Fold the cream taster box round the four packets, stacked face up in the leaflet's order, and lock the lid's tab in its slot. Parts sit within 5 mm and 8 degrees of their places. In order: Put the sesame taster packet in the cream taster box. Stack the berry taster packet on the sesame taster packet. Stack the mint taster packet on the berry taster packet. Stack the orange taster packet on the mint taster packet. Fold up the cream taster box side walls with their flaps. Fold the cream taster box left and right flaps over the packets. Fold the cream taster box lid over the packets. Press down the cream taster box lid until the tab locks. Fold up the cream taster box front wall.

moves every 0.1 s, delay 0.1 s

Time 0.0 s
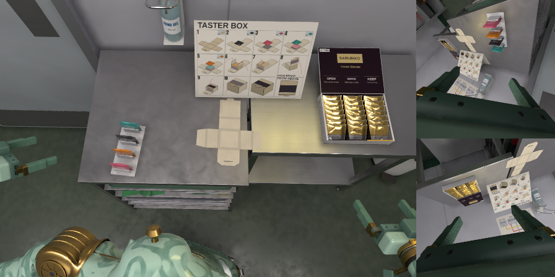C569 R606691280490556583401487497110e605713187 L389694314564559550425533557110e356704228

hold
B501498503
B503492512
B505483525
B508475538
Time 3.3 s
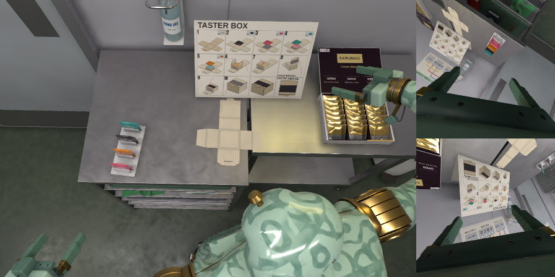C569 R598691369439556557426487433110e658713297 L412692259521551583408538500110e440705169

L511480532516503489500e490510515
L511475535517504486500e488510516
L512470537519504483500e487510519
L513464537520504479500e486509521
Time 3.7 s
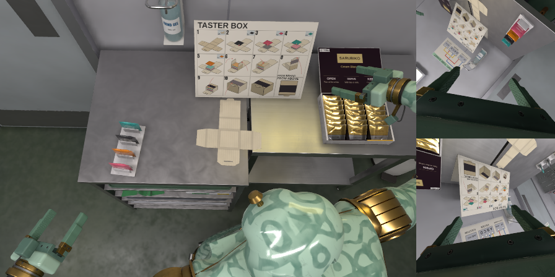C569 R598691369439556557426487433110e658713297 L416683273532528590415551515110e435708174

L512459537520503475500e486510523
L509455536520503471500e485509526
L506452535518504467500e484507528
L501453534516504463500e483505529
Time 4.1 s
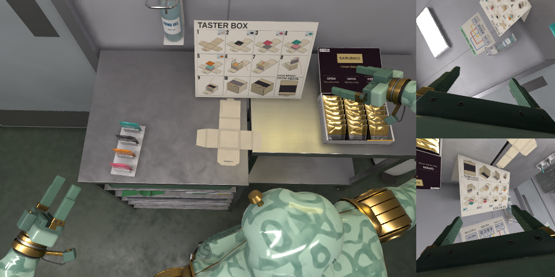C569 R598691369439556557426488433110e658713297 L421666288540488591440572536110e429711184

L495456533513504461500e484503529
L488461533510503458500e485501529
L482468532506502456500e487501528
L478479533503501455500e489501527
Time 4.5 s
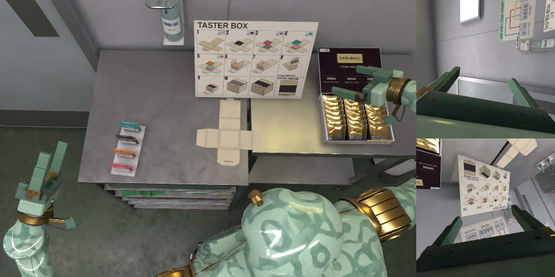C569 R598691369439556557426488433110e658713297 L419650301532457584482584550110e422712196

L475491535499500455500e491501527
L475505539494500455500
L478518542489500456500e491498526
L484531544484500458500e491495526
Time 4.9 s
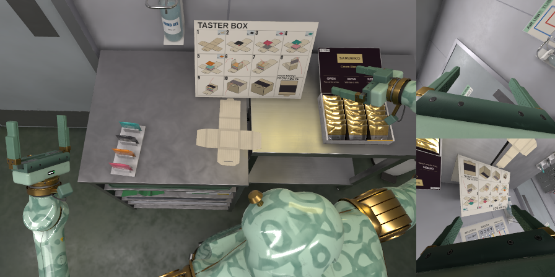C569 R598691369439556557426488433110e658713297 L407647318497448585543576548110e417712207

L493544544479501461500e492493525
L502552540475501464500e492491523
L511559534472501468500e492489522
L519563526469501472500e492487520
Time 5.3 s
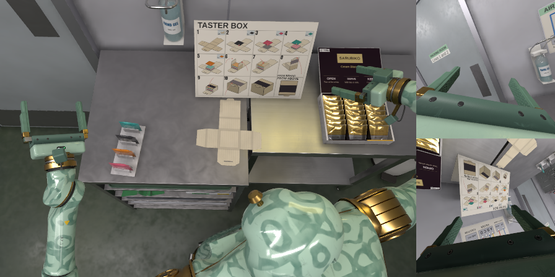C569 R598691369439556557426488433110e658713297 L405662333480476595577557530110e414710217

L522562517468501477500e492486519
L522557508469502480500e493486518
L520548502471502483500
L518538498475502485500
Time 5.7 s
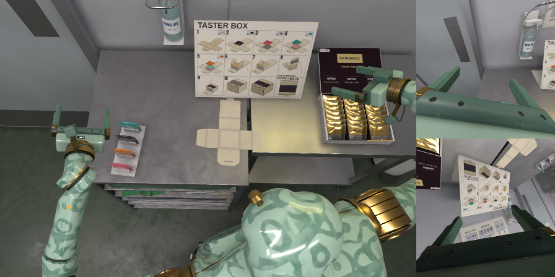C569 R598691369439556557426487433110e658713297 L414690342483530594595532507110e411705225

L516529495478503486500
L514522494481503488500
L513516493483504490500
L513512493485504491500
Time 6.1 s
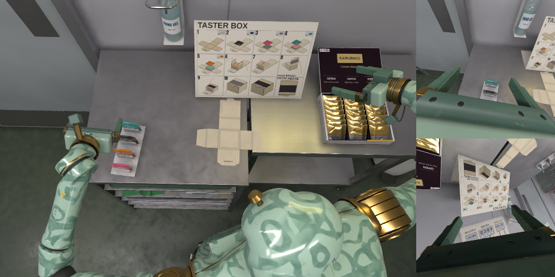C569 R598691369439556557426488433110e658713297 L420702340495559581599514497110e409701231

L511509493488503493500
L509507493490503494500
L507504494492503495500
L505502496494502497500
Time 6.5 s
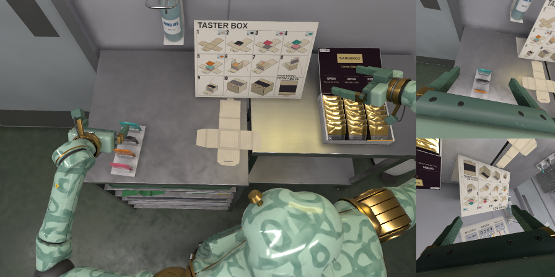C569 R598691369439556557426487433110e658713297 L425705337505571570599503490110e409698235

L504501497496501499500
hold
hold
L500500500
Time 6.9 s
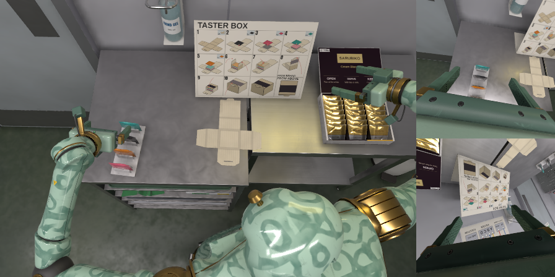C569 R598691369439556557426487433110e658713297 L426706337507574566599500489110e409697236

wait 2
R498501498496503502500 L500505501
R495502495491506504500 L500512504500500499500
R490505490482512507500 L501525509
R485509486474518510500 L501537513501500500490
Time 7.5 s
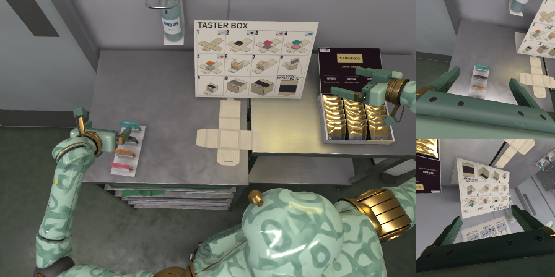C569 R597691368440557556424481437110e658712297 L426708337508574566599500489110e409698237

R481511484468524512500 L501546515
R480511482465527512500 L501549515500500500479
R480511481465529511500e499480520 L501547511
R480511481466531510500e496482522 L501542507500500500476
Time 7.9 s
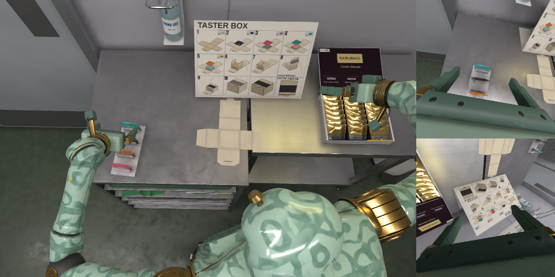C569 R590696362446571546416450478110e659706303 L426726344508574566599500488110e413707239

R480511480467533508500e493483524 L500532502
R480511480468534507500e490486525 L500522500
R480510481469535505500e486489527 L500511499
R480510481470536504500e479495529
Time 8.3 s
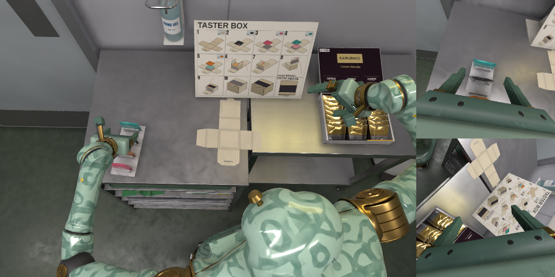C569 R581700354455584531427446542110e656699313 L426740345508574566599499488086e416713238

R480510481471537502500e477496529 L500500500
R479510481472538500500e479492527
R481512483475537498500e482489522
R482515485478535497500e484493517
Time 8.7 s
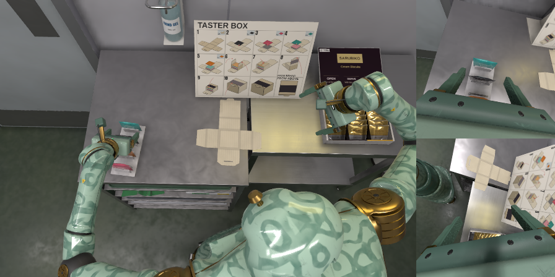C569 R573705346466593514464473589110e648697324 L427741346508574566599499489086e416714238

R487525493483527498500e489504508
R491537503489518498500
R497547512494509499500
R500552516
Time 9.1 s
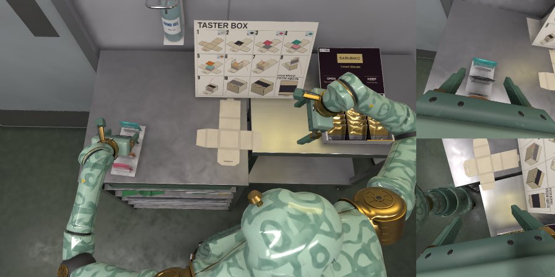C569 R567715343474597502502498600110e643698328 L427741345508574566599499489086e416714238

R501552513
R501548509
R501537505
R501525502
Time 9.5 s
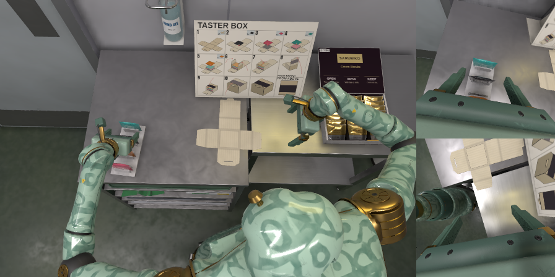C569 R566736348474597500505501600110e644707322 L427741345508574566599499489086e416714238

R501513501
hold
hold
hold
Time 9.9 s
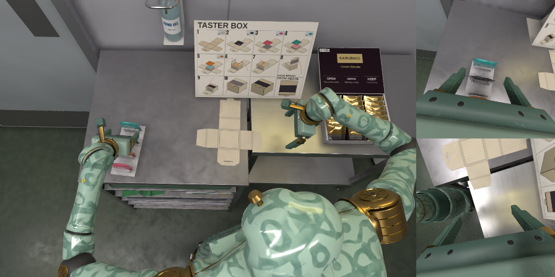C569 R567743349474597501505500600110e645710320 L426741346508574566599499489086e416714238

hold
R490505500 L500506499
R479511500500500500495 L499513499
R466518501e473513513 L497520498
R457523502500499500482e468511517 L497524498501500501500
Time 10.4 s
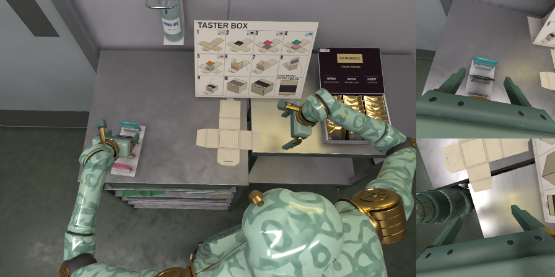C569 R563746349474597501505500600105e641712321 L426744345508574566599499489086e417715238

R453526502e465509519 L498523498
R453526502501500501482e463509517 L500520499
R454526502501500501500e462511512 L500511500
R456526501501500501481e463508510 L500506499
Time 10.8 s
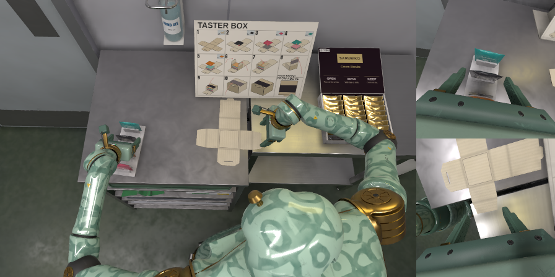C569 R544756349475597501504500600069e627716329 L425753345507574567599500489086e419718236

R468524501e473507506
R481522501500500501492 L501500500500500500481
R492518500 L501499500
R498512499
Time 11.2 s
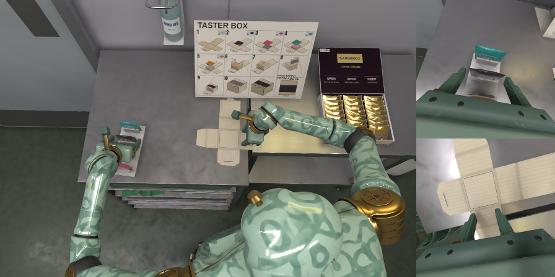C569 R530766350474597501504500600042e615720331 L425755345507574567599500489085e419719236

R498506499501500500500
R495503498
R488503495
R481503493
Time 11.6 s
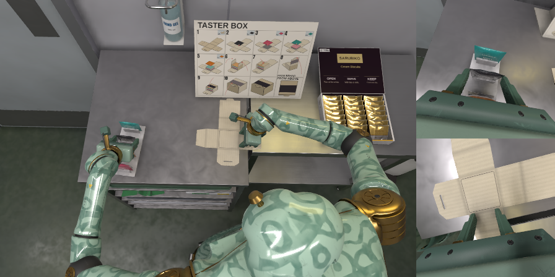C569 R529769349474597501504500600042e614721330 L426754345507574567599501489070e419719236

R477503491
R476503491e480501503
R476503491e480497505
R476503491e480499504
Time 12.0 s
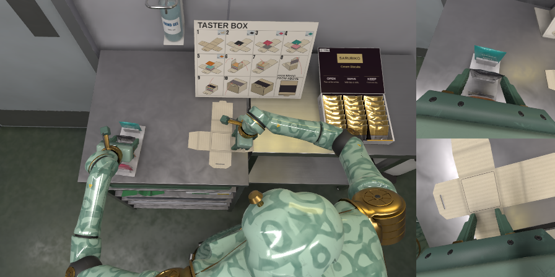C569 R521769346474597501503500600042e606722332 L426754345507574567599500489070e419719236

R480503492
R485503494
R492503497
R496503498
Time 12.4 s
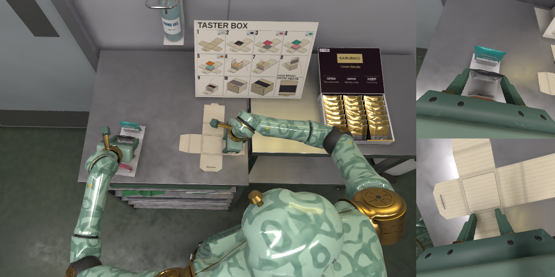C569 R513769343474597501503500600042e599721333 L426754345507574567599500489070e419719236

hold
hold
R501500499 L500493500
R503495499 L501486500500501500500
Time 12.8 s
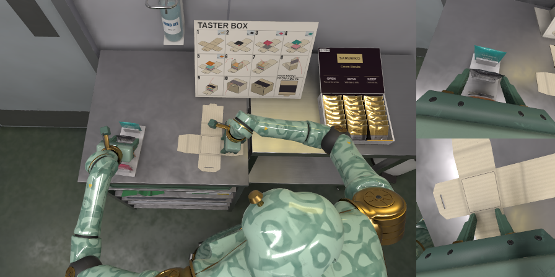C569 R512769343474597501503500600042e598721333 L426754345507574567599500489070e419719236

R510487499 L507477499500504503500
R519479499500500500505 L517473498501508508500
R530475498 L531476498503517516500
R538473498500500500518 L543483497504526524500
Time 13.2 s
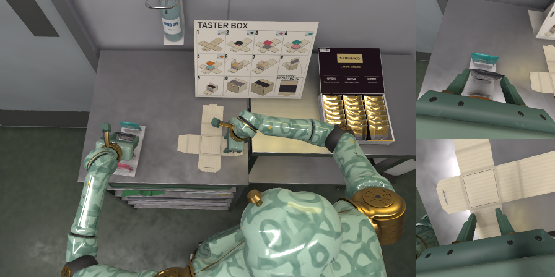C569 R515766343474597501503500600044e602719334 L427748345508574567599503485070e417716236

R543473497 L547490497505533531500
R544473497500500500518 L545495496505536534500
R543474497 L540499497505537536500
R540476498499500500527 L537500497505538536500
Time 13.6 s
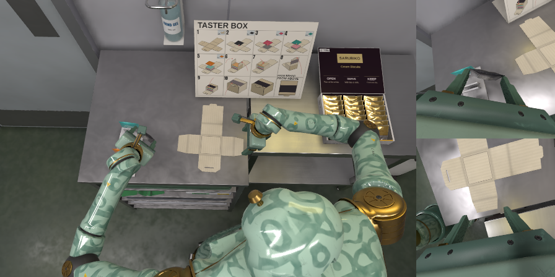C569 R530755342474597502504499600079e619713334 L444742344506573568578539451070e418716239

R531481498 L537501497505538537500
R521487498 L537502497505538537500
R510494499 L536505497505537537500
R503498500 L537507497505537537500
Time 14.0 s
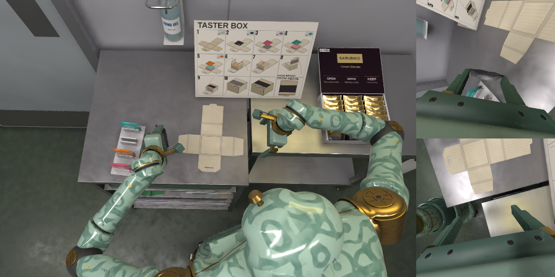C569 R545746342473596501504500600110e631708332 L460742343505571570513569429070e419716245

L538509497505537538500
L538510497505536538500
L538511497505535538500
L537511497504534537500
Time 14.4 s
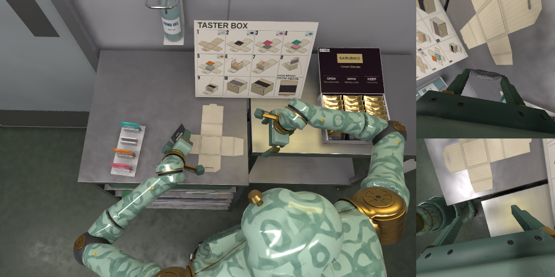C569 R546745342474596501504500600110e632707332 L475745342505569572441560446070e423717252

L536512497503530532500
L534514497503524527500
L531515496502518520500
L527515497502513514500
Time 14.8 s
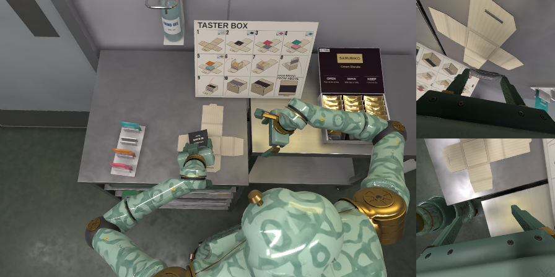C569 R546745342474596501504500600110e632707332 L492751341503567574402517489070e429718262

L520512498501509509500
L514508498500506506500
L507503499500503503500
L502501499
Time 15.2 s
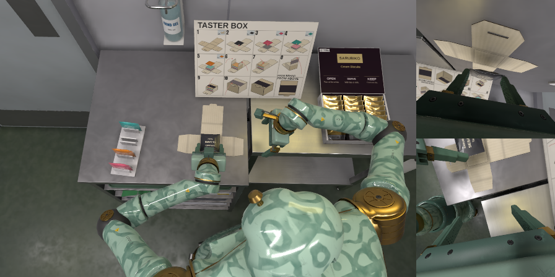C569 R546745342474596501504500600110e632707332 L501757340504567574400501504070e434720267

hold
hold
L500506501
L499512503500501500500
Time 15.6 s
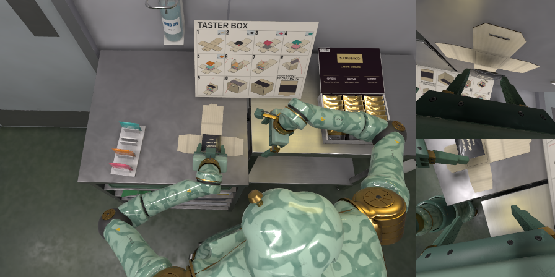C569 R546745342474596501504500600110e632707332 L502757340504567574400500505070e435720267

L499518505
L499519505
L500516502
L500509500
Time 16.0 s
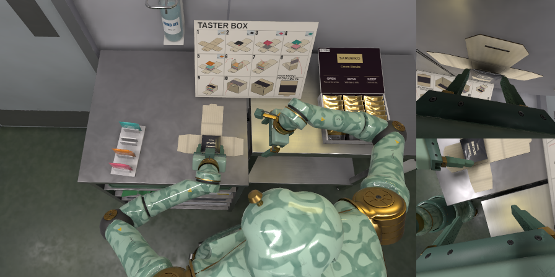C569 R546745342474596501504500600110e632707332 L501765342504567574400500505070e436722267

L500504500
hold
hold
L500499499501500500512
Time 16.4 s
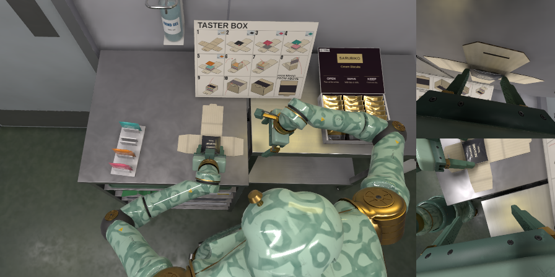C569 R546745342474596501504500600110e632707332 L501766342504567574400500505070e436722266

hold
hold
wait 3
L501494500
L500486499
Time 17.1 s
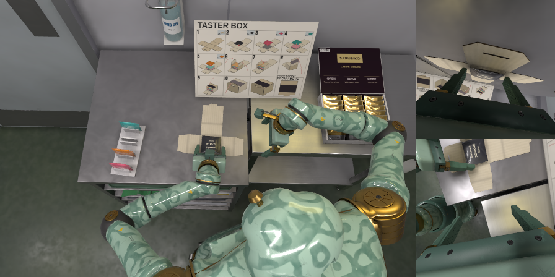C569 R546745342474596501504500600110e632707332 L501766342504566575400500505082e436723266

L494476498499498497500
L485470496499494493500
L472470493498486485500
L460474489497479477500
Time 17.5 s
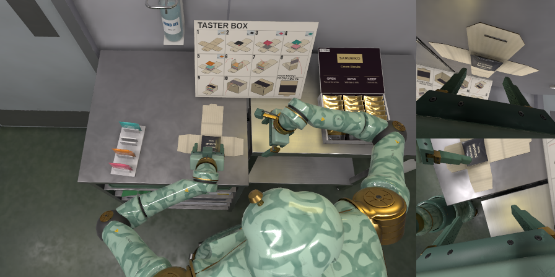C569 R546745342474596501504500600110e632707332 L499758341505567574400505502082e433720265

L454479487496472470500
L454483487496468465500
L458487488496465462500
L461489489495464462503
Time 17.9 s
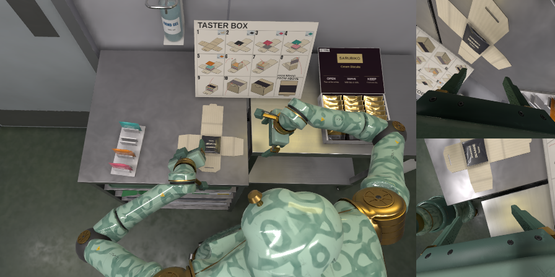C569 R546745342474596501504500600110e632707332 L481748336505568573416542466082e422716251

L462489489495463462500
L462490489495463462500
L462493489495463462500
L461495489495462462500
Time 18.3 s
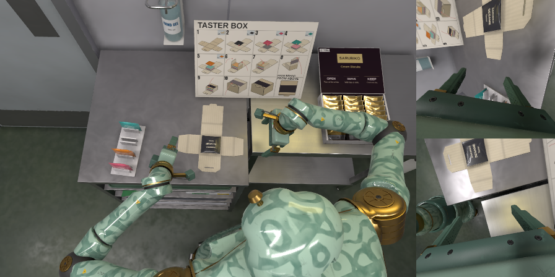C569 R546745342474596501504500600110e632707332 L467744332505570571468569435085e416713237

L460497489494462462500
L461498489494462463500
L461499489494462464500
L461499488495463465500
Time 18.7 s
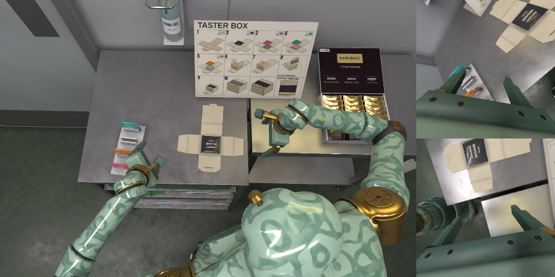C569 R546745342474596501504500600110e632707332 L449742327507572569552557436085e412707225

L461499489495466468500
L463500489496471473500
L466501490497477479500
L469502491497483485500
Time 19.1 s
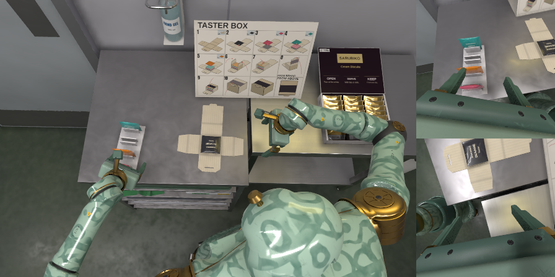C569 R546745342474596501504500600110e632707332 L433742322507574567594518471085e409698215

L477502493498489490500
L485501495499494494500
L493500497
L497500499500499500500
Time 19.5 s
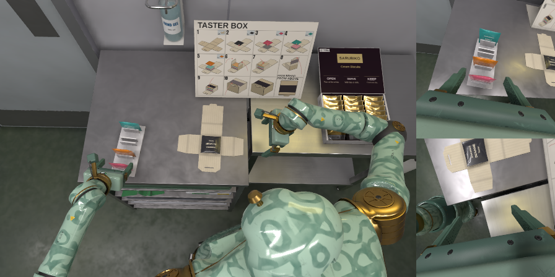C569 R546745342474596501504500600110e632707332 L423743319508574567599501488085e408692211

L500500500
hold
hold
hold
L501507500
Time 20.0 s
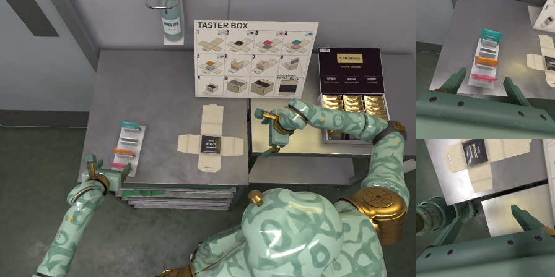C569 R546745342474596501504500600110e632707332 L422743319507574567599500489085e408692211

L501515500499500500500
L501523500
L501525500
L500520500
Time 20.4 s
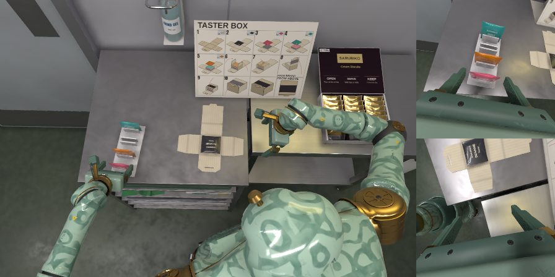C569 R546745342474596501504500600110e632707332 L423748319507575566599500489085e409695212

L500511500
L500504499
hold
hold
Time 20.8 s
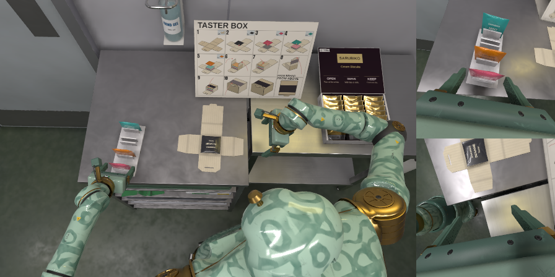C569 R546745342474596501504500600110e632707332 L423754319507575566599500489085e410698212

L500500500
L500500500500500500483
hold
hold
hold
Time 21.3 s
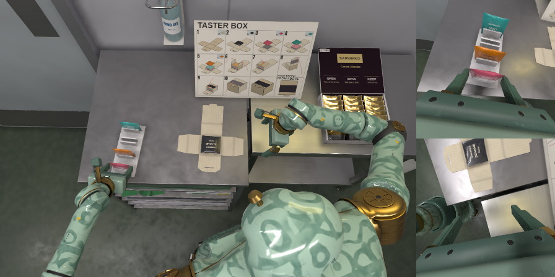C569 R546745342474596501504500600110e632707332 L423754319507575566599500489070e410698212

hold
L500499500500500500497
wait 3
L500494500
L501486500
L503476500500501501500
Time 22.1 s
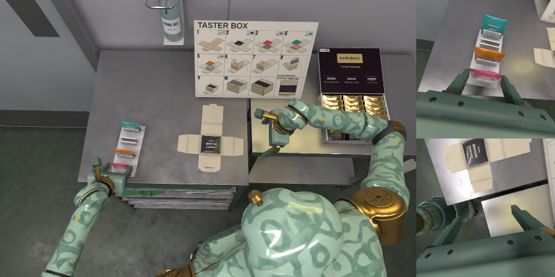C569 R546745342474596501504500600110e632707332 L423754319507575566599500489070e410698212

L507469502501504503500
L518468505502510508500
L531472509503516515500
L542480511503524522500
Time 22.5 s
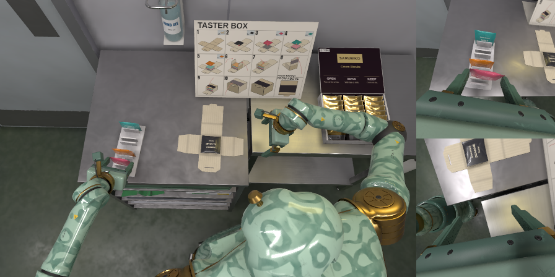C569 R546745342474596501504500600110e632707332 L428741321507574567598509480070e408694213

L546488513504531528500
L544496512505535532500
L540501511506536534500
L537504509506536535500
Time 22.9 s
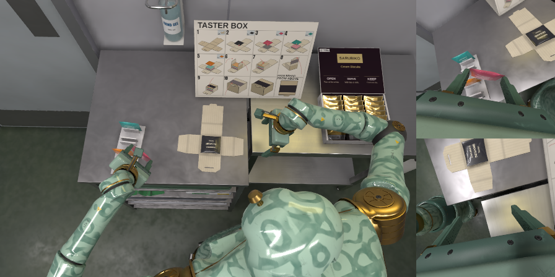C569 R546745342474597501504500600110e632707332 L446737326507573568568547443070e410702222

L536505509506536535500
L537506509505536535500
L537507510505536536500
L538509510505536536500
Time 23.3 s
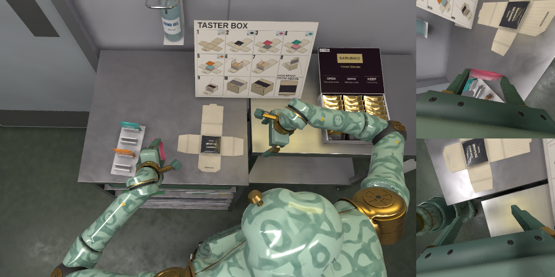C569 R546745342474597501504500600110e632707332 L461740330506571570501570429070e413710233

L537511509505535536500
L538512509504535536500
L538513509504535537500
L537513510505534536500
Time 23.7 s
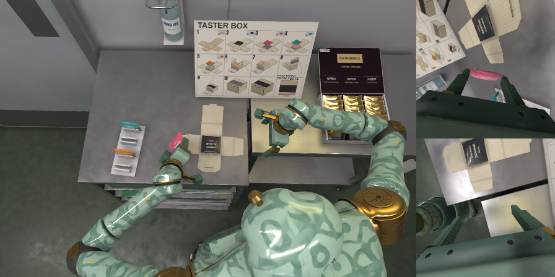C569 R546745342474597501504500600110e632707332 L476745334505570572434556450070e419715246

L537513509504532534500
L535513508503527529500
L533514507503522523500
L529514506502516517500
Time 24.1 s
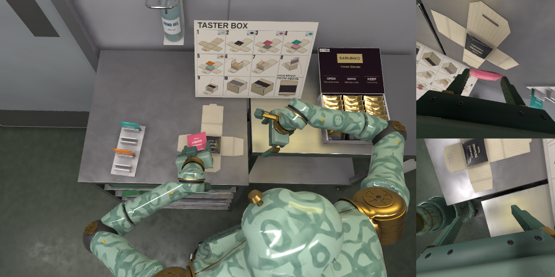C569 R546745342474597501504500600110e632707332 L491750338504568573402518488070e427718259

L525513506501511512500
L519510505501508508500
L513507503501505505500
L507503500
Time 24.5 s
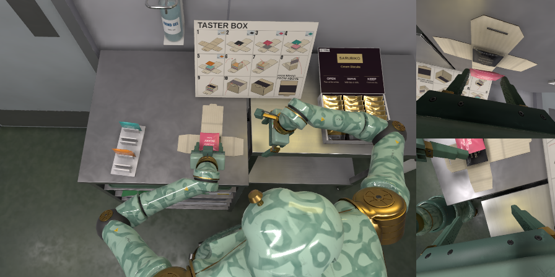C569 R546745342474596501504500600110e632707332 L500755341504567574400503503070e434720267

L502501499500501501500
hold
hold
L499505501
